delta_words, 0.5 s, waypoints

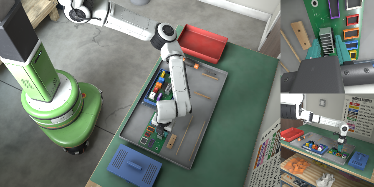R 95 1149 470, 0 100 0, -90 0 44, 36. Base. Camera 1187, -1 86 51, 100 1 0

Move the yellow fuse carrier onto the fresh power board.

R up 45 away 9 tipaway 0 B500500500
